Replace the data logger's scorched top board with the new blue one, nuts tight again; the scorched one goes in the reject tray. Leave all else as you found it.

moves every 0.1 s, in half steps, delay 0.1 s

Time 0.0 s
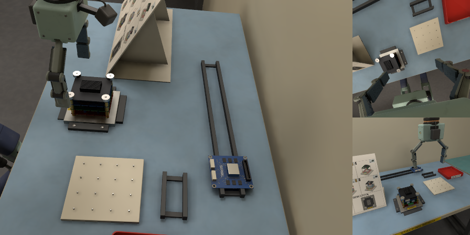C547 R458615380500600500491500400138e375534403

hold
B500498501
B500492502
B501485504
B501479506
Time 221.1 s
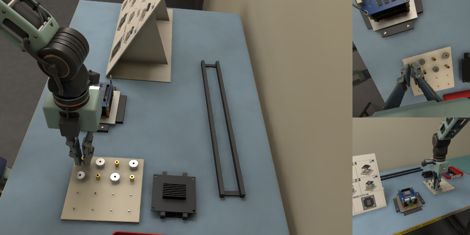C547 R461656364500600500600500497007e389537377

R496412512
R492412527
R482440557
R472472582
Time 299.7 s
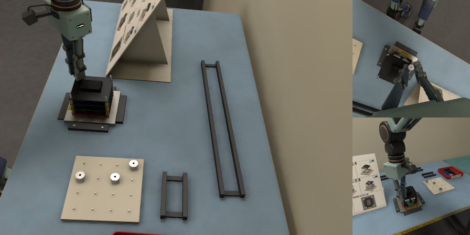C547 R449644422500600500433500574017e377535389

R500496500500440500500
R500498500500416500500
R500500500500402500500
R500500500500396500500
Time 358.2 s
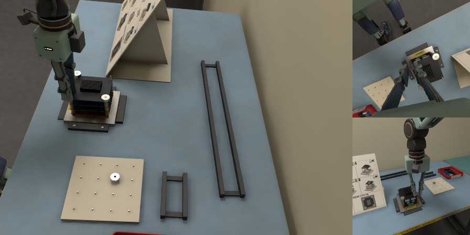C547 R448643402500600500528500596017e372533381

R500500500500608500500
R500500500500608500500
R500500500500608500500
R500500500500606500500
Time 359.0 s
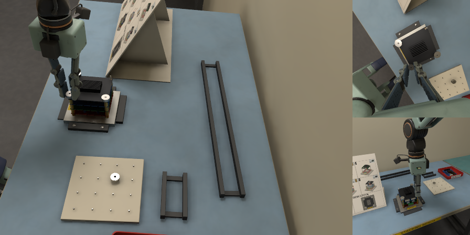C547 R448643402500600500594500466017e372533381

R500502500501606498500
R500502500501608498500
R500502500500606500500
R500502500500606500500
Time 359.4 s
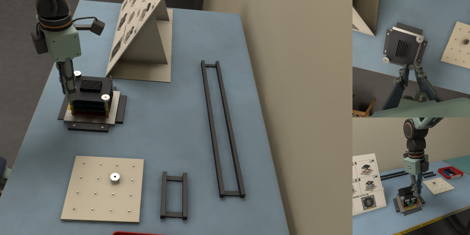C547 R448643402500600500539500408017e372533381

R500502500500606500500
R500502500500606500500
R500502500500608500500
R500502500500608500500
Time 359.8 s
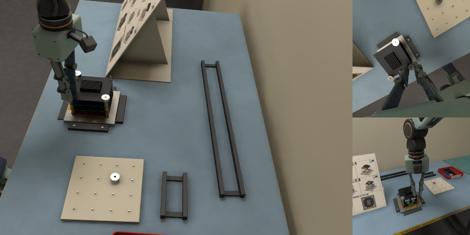C547 R448643402500600500460500408017e372534381

R500502500500606500500
R500502500501606498500
R500502500501608498500
R500502500500606500500
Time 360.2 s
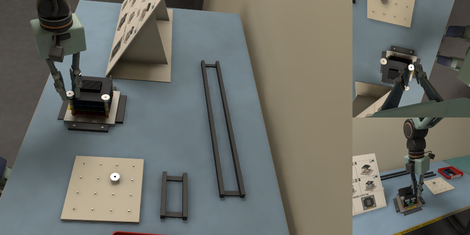C547 R448643401500600500406500467017e372534381

R500502500500608500500
R500502500500608500500
R500502500500606500500
R500502500500592500500
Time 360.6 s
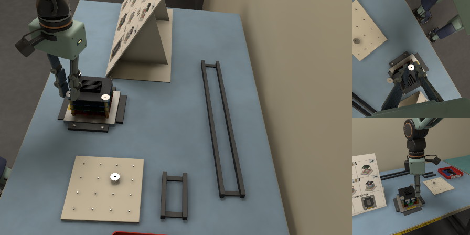C547 R448643401500600500411500545017e372534381

R500502500500572500500
R500502500500542500500
R500502500500512500500
hold
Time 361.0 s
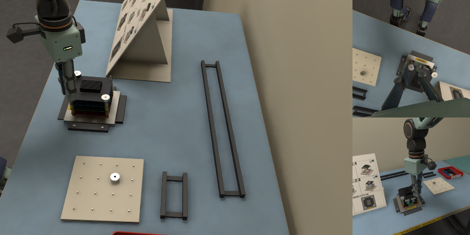C547 R448643401500600500447500585017e372534381

hold
R500502500500472500511
R500500500500440500500
R502500501500416500500
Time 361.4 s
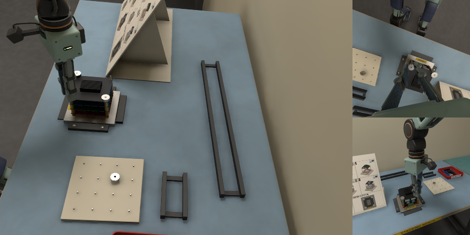C547 R448643401500600500440500580020e372534381

R502498501500402500500
R500500500500398500500
R500500500500394500500
R500500500500396500500
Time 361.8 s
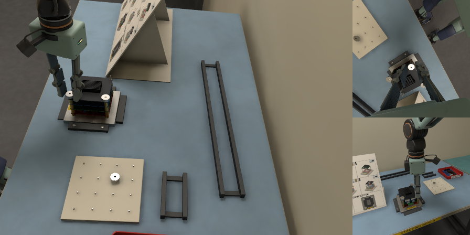C547 R448643402500600500403500522028e372534381

R500500500500396500500
R500500500500396500500
R500500500500394500500
R500500500500396500500
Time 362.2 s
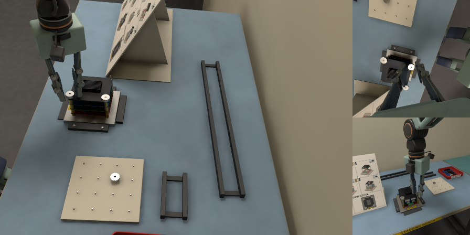C547 R448643402500600500416500445028e372534381

R500500500500394500500
R500500500500394500500
R500500500499396502500
R500500500499394502500
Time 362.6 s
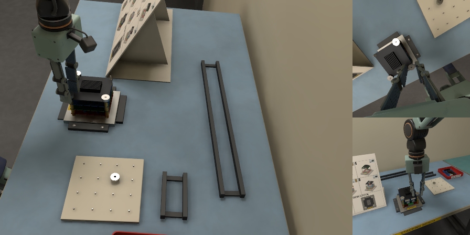C547 R448643402500600500480500402028e372533381

R500500500500394500500
R500500500500396500500
R500500500500396500500
R500500500500394500500
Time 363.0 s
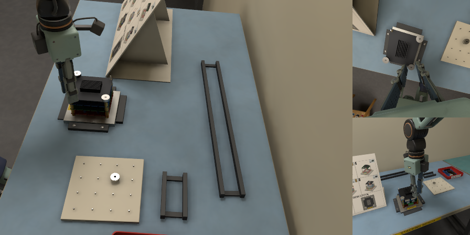C547 R448643402500600500556500417028e372534381

R500500500500396500500
R500500500500396500500
R500500500500394500500
R500500500500394500500
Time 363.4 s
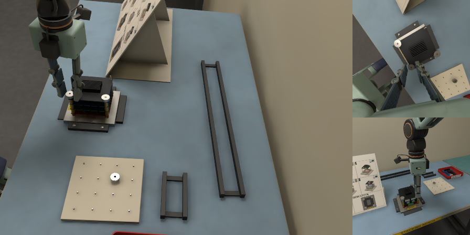C547 R448643402500600500599500483028e372534381

R500500500500394500500
R500500500500396500500
R500500500498396499500
R500500500498396499500
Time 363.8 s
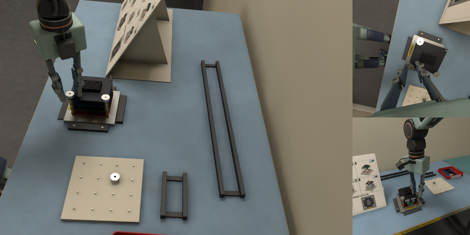C547 R448643402500600500580500560028e372534381

R500500500500396500500
R500500500500410500500
R500500500500436500484
R500500500500486500500
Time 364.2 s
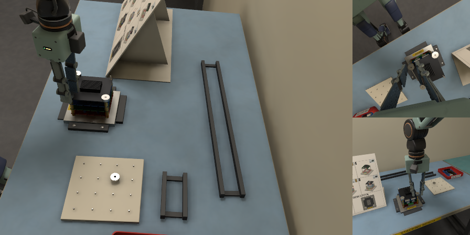C547 R448643402500600500519500598028e372533381

R500500500500544500500
R500500500500580500500
R500500500500598500500
R500500500500604500500
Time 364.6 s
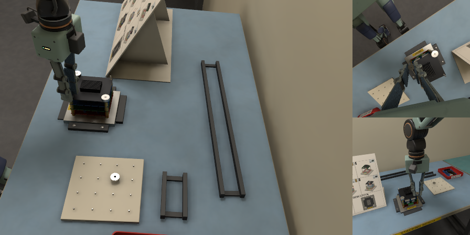C547 R448643402500600500539500592018e372533381

R500500500500606500494
R500500500500606500500
R500500500500604500500
R500500500500604500500
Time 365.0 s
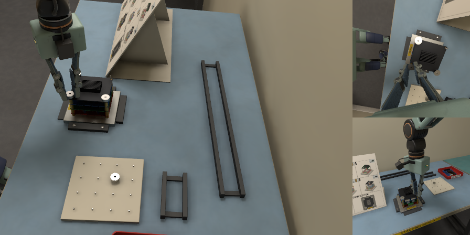C547 R448643402500600500589500546017e372534381

R500500500501606498500
R500500500501604498500
R500500500500604500500
R500500500500604500500
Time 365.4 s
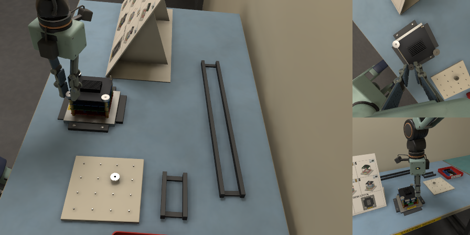C547 R448643401500600500591500459017e372533381

R500500500500604500500
R500500500500604500500
R500500500500604500500
R500500500500606500500
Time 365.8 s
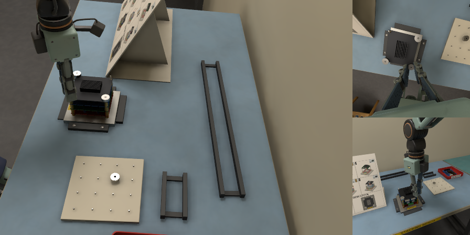C547 R448643402500600500534500406017e372534381

R500500500501606498500
R500500500501606498500
R500500500500606500500
R500500500500604500500
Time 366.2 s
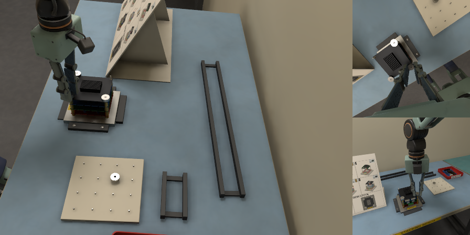C547 R448643402500600500456500410017e372533381

R501500498500606500500
R501500498500604500500
R501500498500604500500
R500500500500604500500
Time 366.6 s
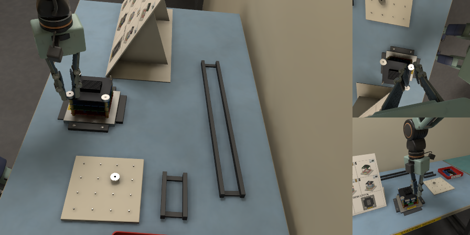C547 R448643402500600500405500469017e372534381

R500500500500606500500
R500500500500604500500
R500500500500602500500
R500500500500588500500
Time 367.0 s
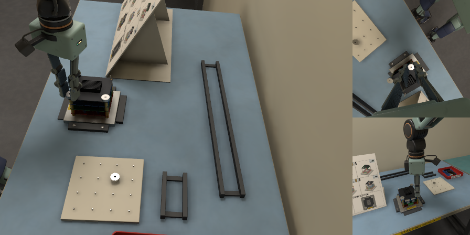C547 R448643402500600500412500547017e373534381

R500500500498572499500
R500500500498542499500
hold
hold
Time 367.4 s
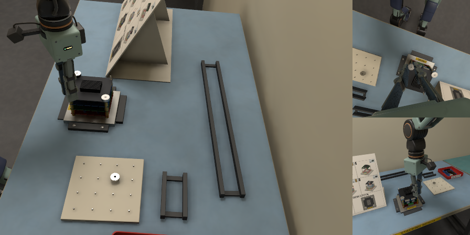C547 R448643402500600500447500585017e372534381

R500500500500470500510
R500500500500440500500
R500500500500418500500
R500500500500402500500
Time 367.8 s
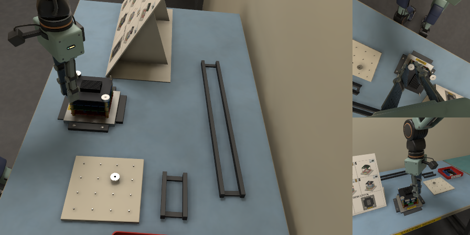C547 R448643402500600500430500571025e372534381

R500500500500396500500
R500500500500398500500
R500500500500396500500
R500500500500394500500
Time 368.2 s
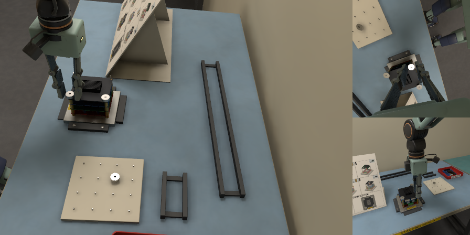C547 R448643402500600500400500503027e372534381

R498500499499394502500
R500500500499396502500
R500500500500394500500
R500500500500396500500
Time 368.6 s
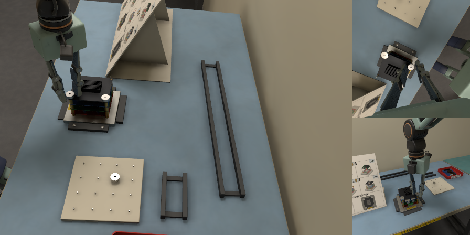C547 R448643402500600500429500430027e373534381

R500500500500394500500
R500500500500396500500
R500500500500394500500
R500500500500396500500
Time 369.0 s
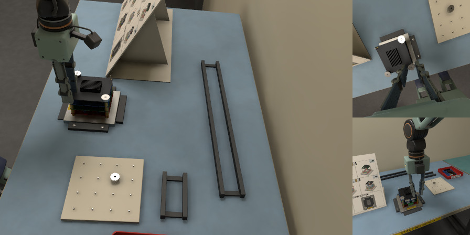C547 R448643402500600500501500400027e372533381

R500500500499396502500
R500500500499394502500
R500500500500394500500
R500500500500396500500
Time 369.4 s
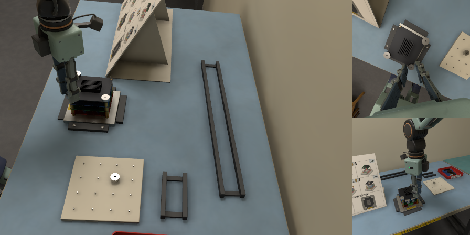C547 R448643402500600500572500431027e373534381

R500500500500396500500
R500500500500394500500
R500500500500394500500
R500500500500396500500
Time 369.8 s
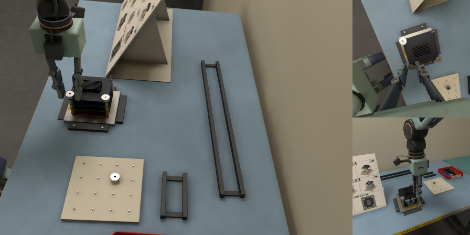C547 R448643402500600500600500504027e372534381

R500500500500396500500
R500500500500396500500
R500500500500394500500
R500500500500396500500
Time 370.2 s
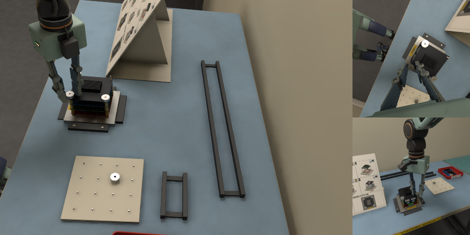C547 R448643402500600500567500574027e373534381

R500500500500410500500
R500500500500436500485
R500500500500488500500
R500500500500544500500
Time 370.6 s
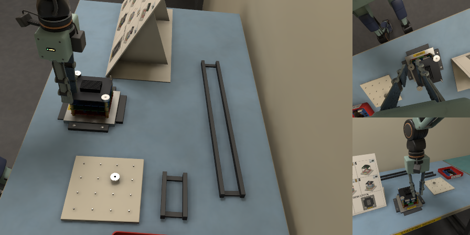C547 R448643402500600500508500600025e373534381

R500500500500580500500
R500500500500596500500
R500500500500604500494
R500500500500604500500
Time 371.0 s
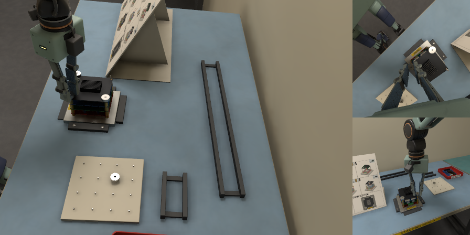C547 R448643402500600500556500583017e373534381

R500500500500606500500
R500500500498604499500
R500500500500604500500
R500500500500604500500
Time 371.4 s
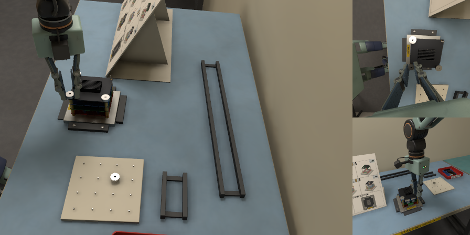C547 R448643402500600500598500518017e372534381

R500500500500604500500
R500500500500606500500
R500500500500606500500
R500500500500606500500
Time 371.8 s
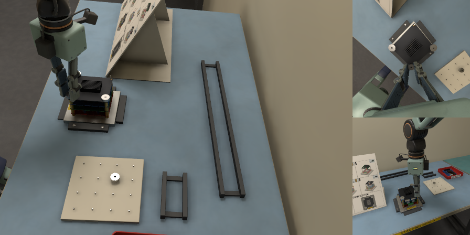C547 R448643402500600500581500442017e373534381

R500500500500604500500
R500500500500604500500
R500500500501606498500
R500500500498606499500
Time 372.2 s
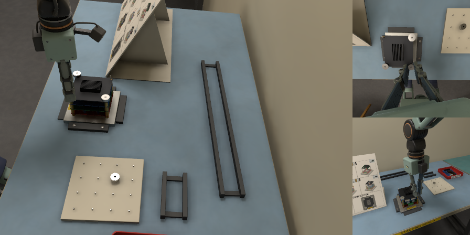C547 R448643402500600500515500401017e373534381

R500500500500606500500
R500500500500604500500
R500500500500604500500
R500500500501604498500
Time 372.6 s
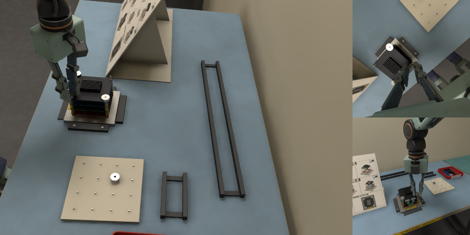C547 R448643402500600500439500421017e373534381

R500500500501606498500
R500500500500604500500
R500500500500604500500
R500500500500604500500
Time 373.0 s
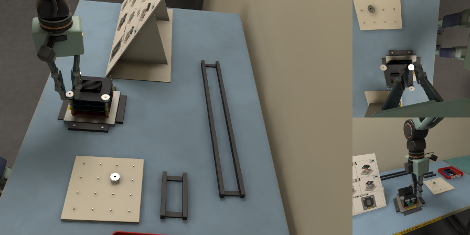C547 R448643402500600500401500489017e373534381

R500500500500604500500
R500500500500604500500
R500500500500588500500
R500500500500570500500
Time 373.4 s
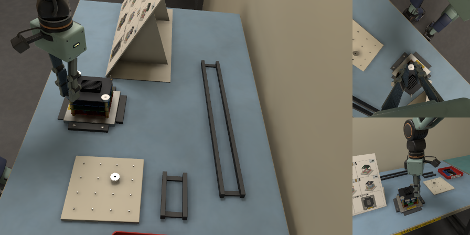C547 R448643402500600500422500563017e373534381

R500500500500540500500
hold
hold
R500500500500472500510
